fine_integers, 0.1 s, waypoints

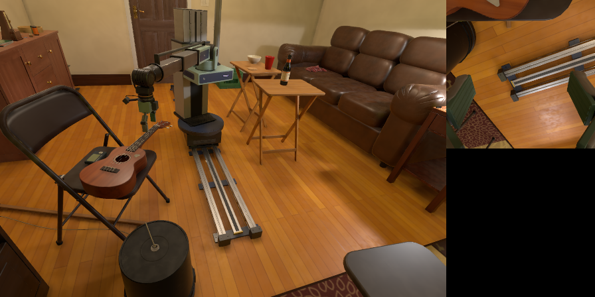R 639 -703 665, 0 0 -100, -76 65 0, 96. Base. Camera 1547 -1006 1165, -64 54 -55, 61 79 7
63889,-70290,66493,-13114,28526,-32,9568,0,0,0

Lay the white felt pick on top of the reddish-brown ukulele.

64070,-68412,68093,-13204,28482,33,9568,-13,13,-6
